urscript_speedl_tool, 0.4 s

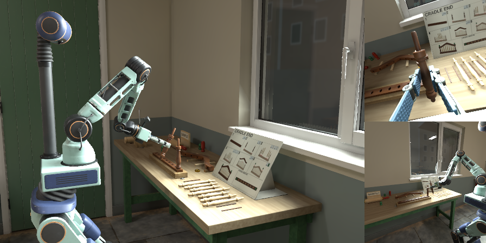R -92 394 1800, 80 46 37, 42 1 -91, 24. Base. Camera 592, 0 15 99, 100 0 0

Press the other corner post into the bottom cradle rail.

speedl(in_tool([0.018, -0.226, 0.037, 0.21, 0.35, -0.06]), a=5)
rq_move(255)
set_base([0.000, 0.000, 0.000])
